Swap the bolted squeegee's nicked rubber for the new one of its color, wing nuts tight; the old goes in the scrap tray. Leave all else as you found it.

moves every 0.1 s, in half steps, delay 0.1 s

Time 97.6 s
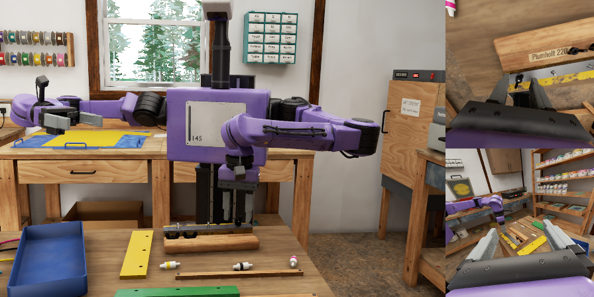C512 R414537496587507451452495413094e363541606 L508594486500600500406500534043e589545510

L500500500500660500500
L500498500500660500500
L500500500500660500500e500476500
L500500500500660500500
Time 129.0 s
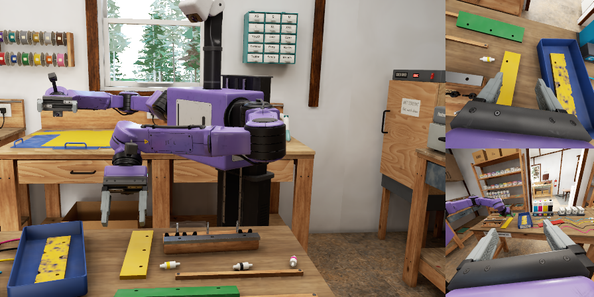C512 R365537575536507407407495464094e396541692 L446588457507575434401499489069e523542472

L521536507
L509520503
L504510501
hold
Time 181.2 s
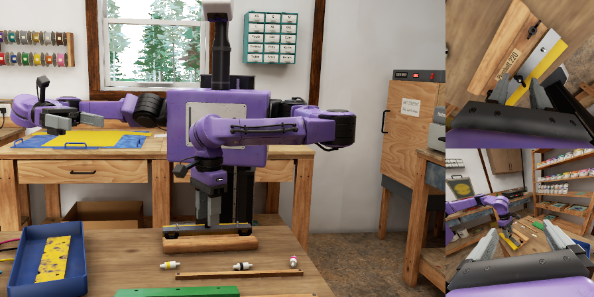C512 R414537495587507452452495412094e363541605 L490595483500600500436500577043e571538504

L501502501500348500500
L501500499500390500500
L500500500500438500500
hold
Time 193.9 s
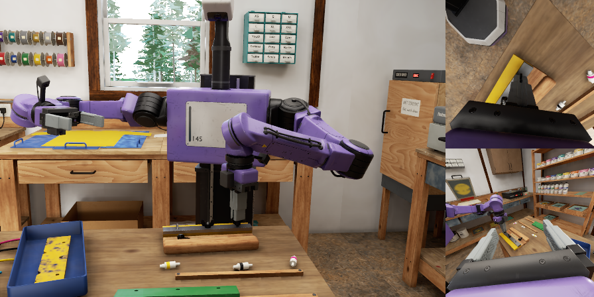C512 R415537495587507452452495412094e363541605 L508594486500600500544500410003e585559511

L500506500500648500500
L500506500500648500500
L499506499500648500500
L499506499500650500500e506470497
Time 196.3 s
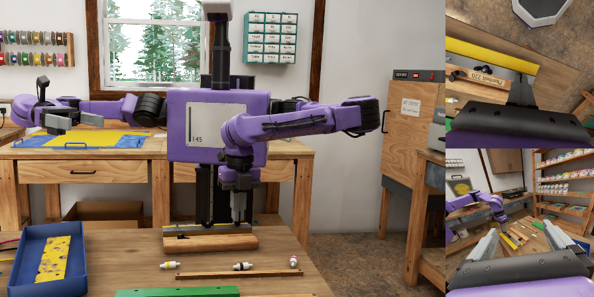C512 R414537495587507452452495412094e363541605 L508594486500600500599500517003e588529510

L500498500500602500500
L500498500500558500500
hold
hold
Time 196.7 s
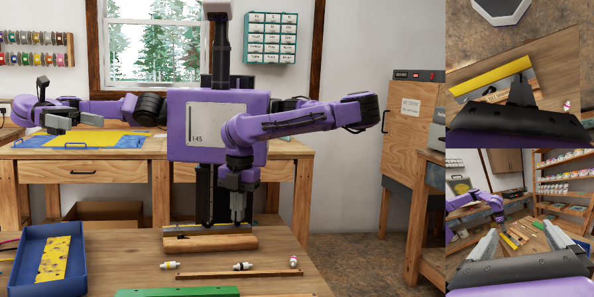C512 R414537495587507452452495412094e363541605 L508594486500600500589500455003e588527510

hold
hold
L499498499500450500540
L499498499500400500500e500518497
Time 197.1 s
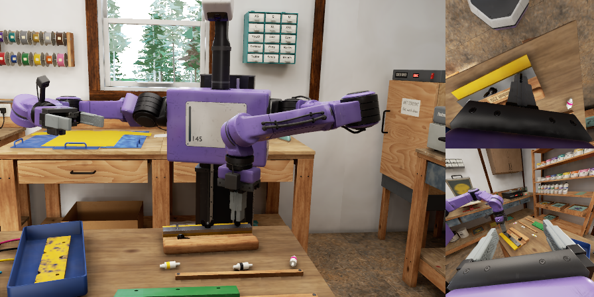C512 R414537495587507452452495412094e363541605 L508594486500600500588500452003e588527510

L499498499500360500500
L500502500500346500500
L500502500500342500500
L500502500500342500500e504528498
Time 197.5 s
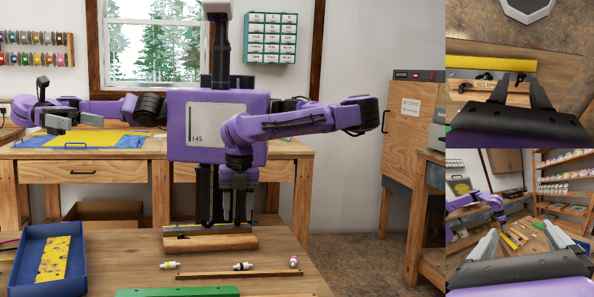C512 R414537495587507452452495412094e363541605 L508594486500600500599500514043e588529510

L500500500500340500500
L500500500500340500500
L500500500500340500500
L500500500500340500500
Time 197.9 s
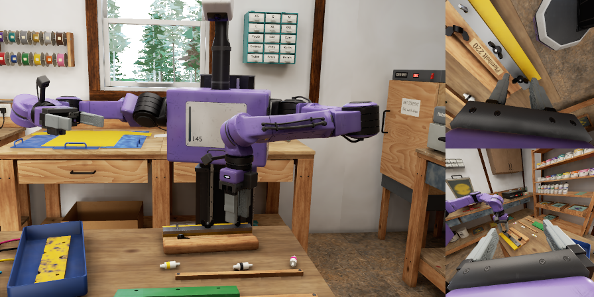C512 R414537495587507452452495412094e363541605 L508594486500600500551500586043e588533510

L501500501500340500500e503530500
L501500501500340500500
L501500501500340500500
L501500499500340500500e497532500
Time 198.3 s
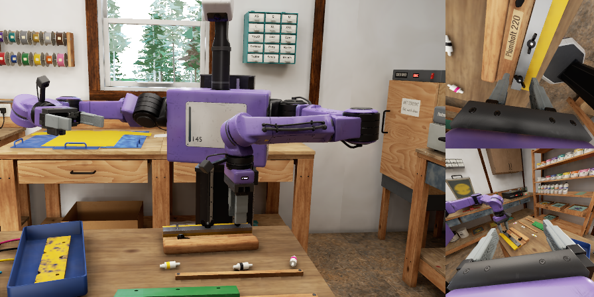C512 R414537495587507452452495412094e363541605 L508594486500600500465500594043e588538510

L500500500500340500500
L500500500501340499500
L500500500501340499500
L500500500500340500500e496538502
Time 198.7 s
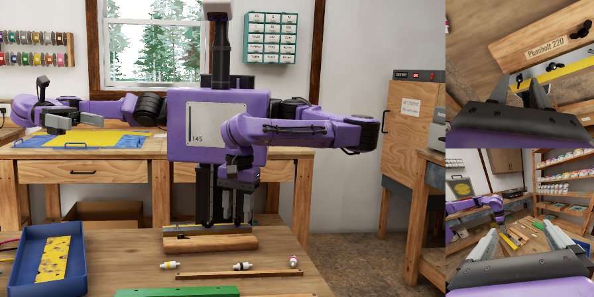C512 R414537495587507452452495412094e363541605 L508594486500600500405500531043e588543510

L500500500499340499500
L500500500499340499500
L500500500500340500500
L500502500500340500500
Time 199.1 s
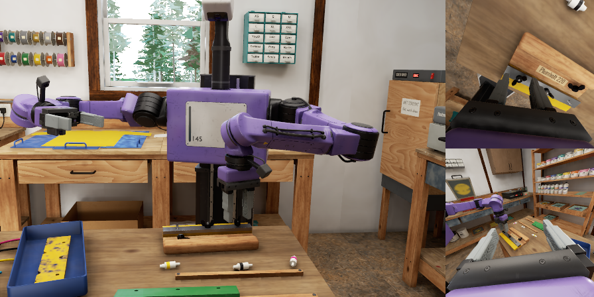C512 R414537495587507452452495412094e363541605 L508594486500600500417500445043e588548510

L500502500500340500500e490544504
L500500500500340500500
L500500500500340500500
L500500500500340500500
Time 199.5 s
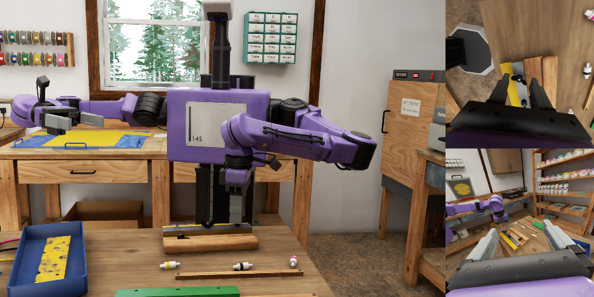C512 R414537495587507452452495412094e363541605 L508594486500600500491500400043e587555511

L501500501501340499500
L501500501501348499500e482546508
L500500500500390500500
L500500500500438500500
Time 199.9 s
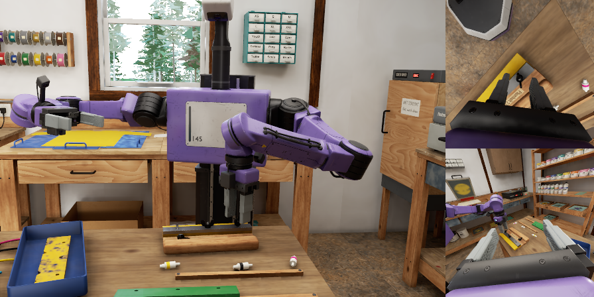C512 R414537495587507452452495412094e363541605 L508594486500600500572500431043e584562512

L500500500
hold
hold
hold
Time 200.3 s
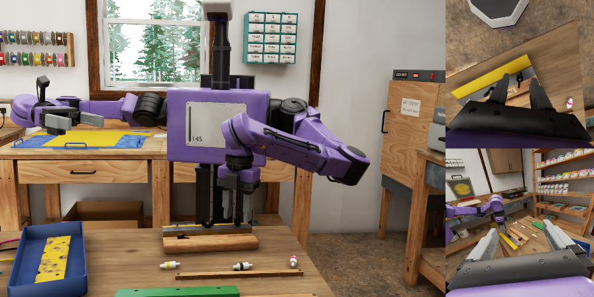C512 R414537495587507452452495412094e363541605 L508594486500600500588500453043e583565512

L500500500500508500460
L500500500500524500460
L500502500500564500460
L500502500500606500489
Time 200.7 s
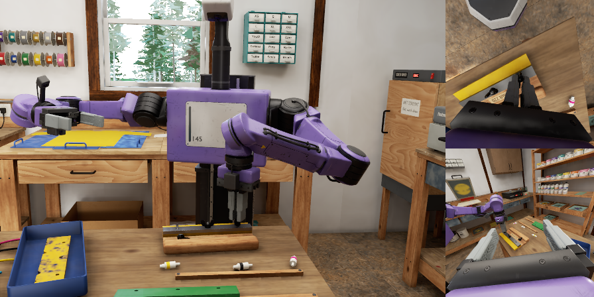C512 R414537495587507452452495412094e363541605 L508594486500600500584500446004e583564512

L500504500500636500500
L500504500500652500500
L501504499500656500500
L501504499500658500500
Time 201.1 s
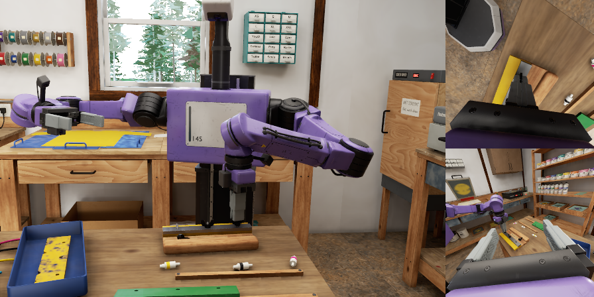C512 R415537495587507452452495412094e363541605 L508594486500600500526500403003e585559511

L501504499500658500500
L501504499500658500500
L501504499501658501500e510468498
L501504499501658501500
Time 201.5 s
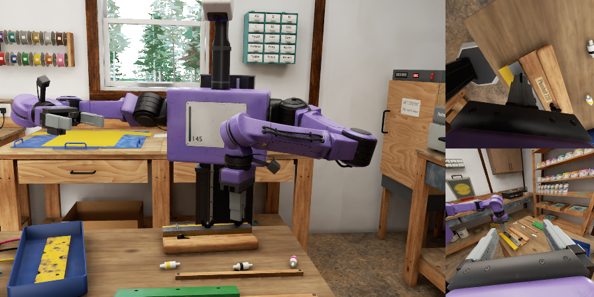C512 R415537495587507452452495412094e363541605 L508594486501600500442500419003e587552510

L500504497501658501500
L500504497501658501500
L500504497501658501500
L500504497501658501500e501470499
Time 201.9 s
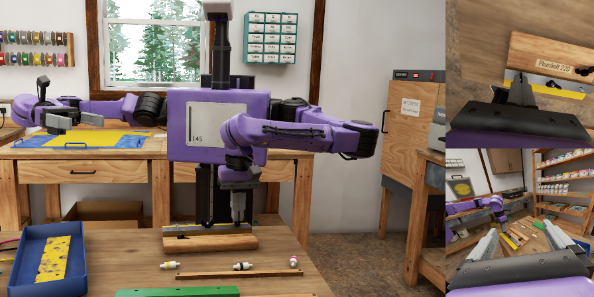C512 R415537495587507452452495412094e363541605 L508594486500600500400500494003e588546510

L500504497500658500500
L500504497500660500500
L499504499500660500500
L499504499500660500500e500476500
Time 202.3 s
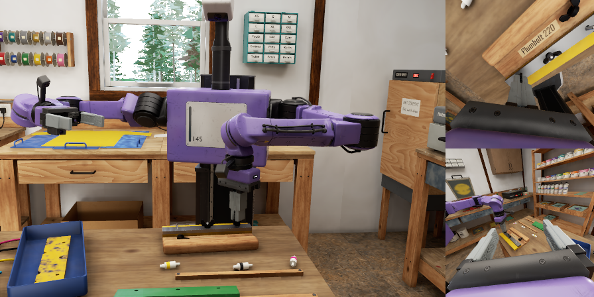C512 R415537495587507452452495412094e363541605 L508594486500600500432500573003e588541510

L499504499500658500500
L499504499501658501500
L497504500501658501500
L497504500500658500500
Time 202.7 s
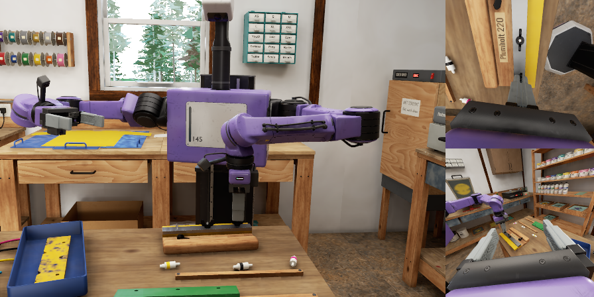C512 R415537495587507452452495412094e363541605 L508594486500600500514500599003e589536510

L497504500500658500500e497478500
L497502500500660500500
L497500500500660500500
L499500501500660500500
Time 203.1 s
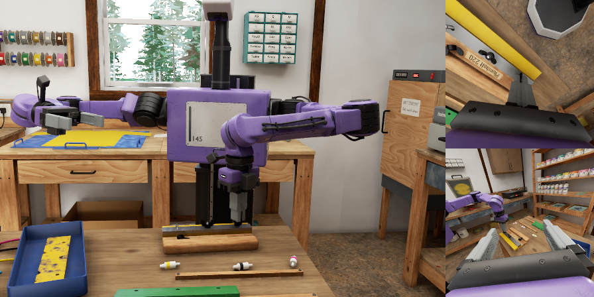C512 R415537495587507452452495412094e363541605 L508594485500600500586500552003e588532510

L499500501500658500500e494484500
L499500501500650500500
L499500501500610500500
hold
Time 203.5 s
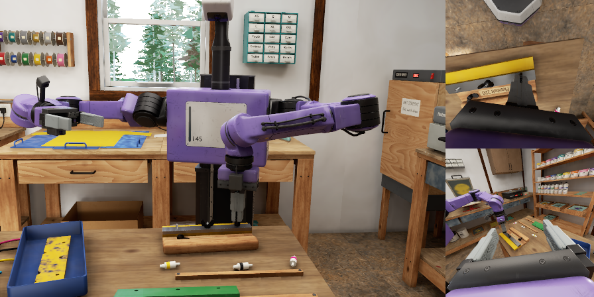C512 R414537495587507452452495412094e363541605 L508594485500600500595500469003e588529510

hold
hold
hold
hold
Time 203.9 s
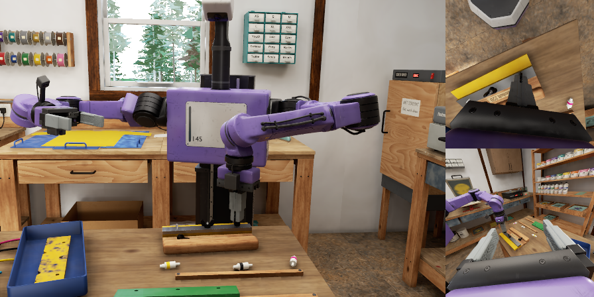C512 R414537495587507452452495412094e363541605 L508594485500600500588500453003e587528510

L501500501500452500540
L501500501500402500500
L501500501500362500500
L500498500500346500500e504524498
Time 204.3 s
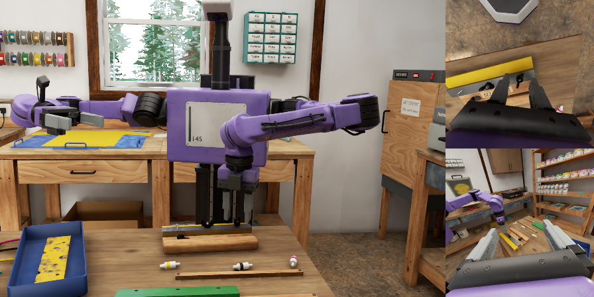C512 R414537495587507452452495412094e363541605 L508594486500600500598500481043e588528510

L500498500500342500500
L500500500500340500500
L500500500500340500500
L500500500500340500500
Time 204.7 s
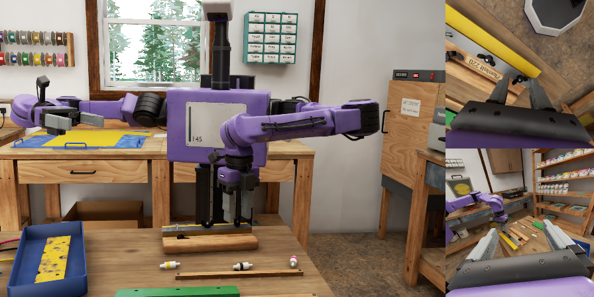C512 R414537495587507452452495412094e363541605 L508594486500600500577500564043e588532510

L500500500500340500500e501528499
L500500500500340500500
L501500501500340500500
L501500501500340500500e501532499
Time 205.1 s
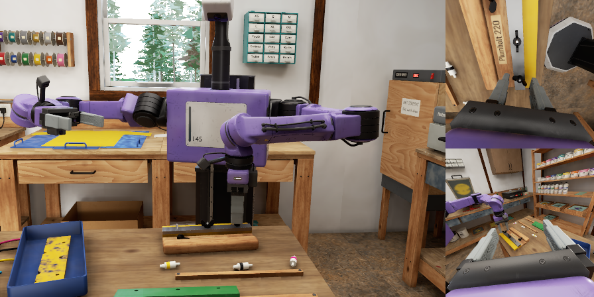C512 R414537495587507452452495412094e363541605 L508594486500600500498500600043e588536510

L501500501500340500500
L500502500500338500500
L500500500499340499500
L500500500499340499500e497532500
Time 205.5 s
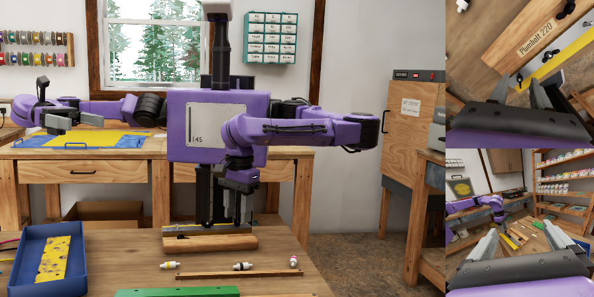C512 R414537495587507452452495412094e363541605 L508594486500600500420500560043e589541510

L500500500500340500500
L500502500500340500500
L500500500500340500500e493540502
L500500500501340499500
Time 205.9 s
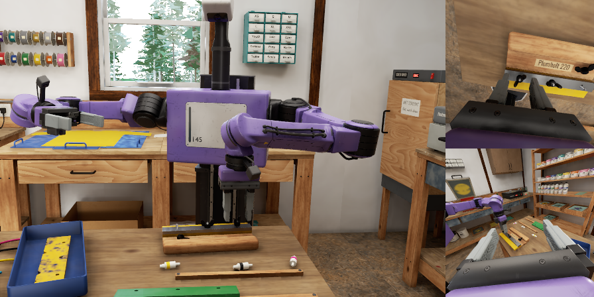C512 R414537495587507452452495412094e363541605 L508594486500600500403500476043e588546510

L500500500500340500500
L500500500500340500500
L500500500500340500500
L500500500500340500500
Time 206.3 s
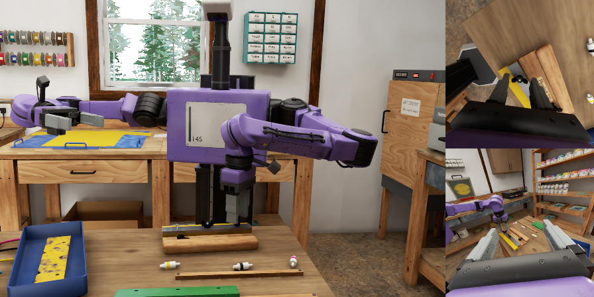C512 R414537495587507452452495412094e363541605 L508594486500600500459500409043e587552510

L500500500501340499500
L500500500501340499500e487546507
L500500500500340500500
L501502501500348500500
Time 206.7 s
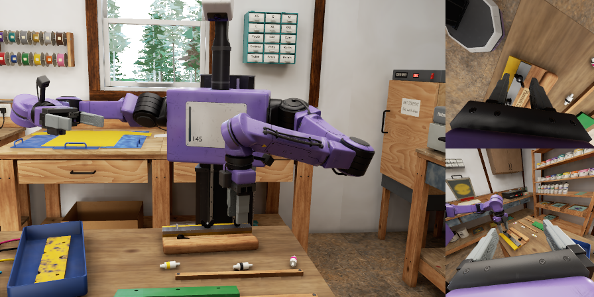C512 R414537495587507452452495412094e363541605 L508594486500600501546500411043e586558511

L501502501500390500500
L500500500500438500500
L500500500
hold
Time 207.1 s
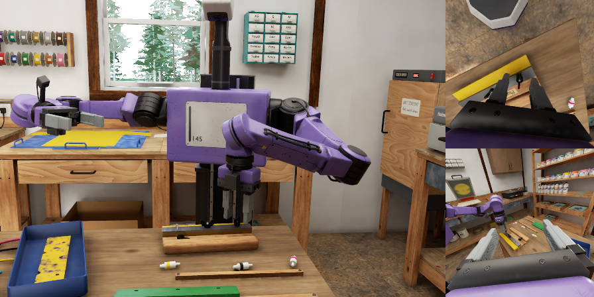C512 R414537495587507452452495412094e363541605 L508594486500600500587500451043e584564512

hold
hold
L500500500500508500460
L500500500500524500460
L500500500500564500465
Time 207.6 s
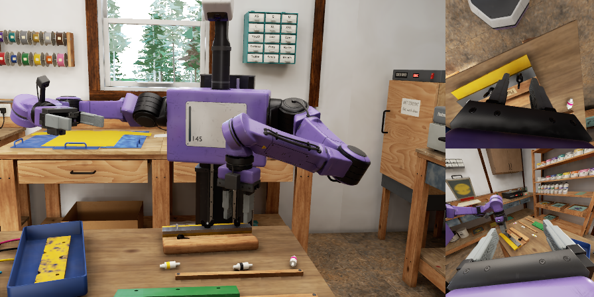C512 R414537495587507452452495412094e363541605 L508594486500600500588500452036e584564512

L500502500500606500500
L500504500500636500500e511470494
L500504500500652500500
L500504500500656500500
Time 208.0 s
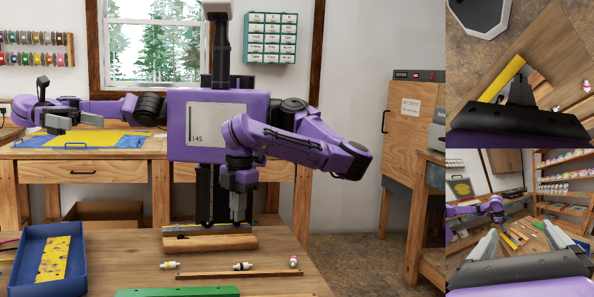C512 R415537495587507452452495412094e363541605 L508594486500600500556500417003e585561511

L500504500500658500500
L500504500500658500500
L500504500500658500500
L500504500500658500500e508464497
